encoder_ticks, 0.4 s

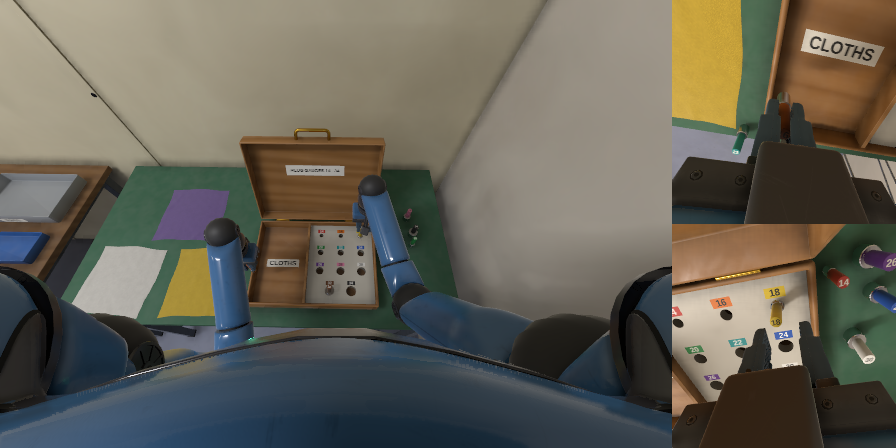R joints -15 16 88 0 -104 15, 520 -101 110, 0 0 -100, -1 -100 0, 32. L joints 11 -8 121 -1 -113 -12, 367 275 133, 0 1 -100, 0 -100 -1, 12. Torso joints 815. Base. Head 0 60. Camera 97 0 874, 50 0 -87, 0 -100 0
1882,2235,3045,2048,861,2218,32,2173,1957,3429,2040,760,1917,12,815,0,0,2048,2048,2734

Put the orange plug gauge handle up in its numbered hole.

1916,2189,3123,2048,827,2184,32,2005,2025,3359,2044,762,2088,0,815,0,0,2048,2048,2733
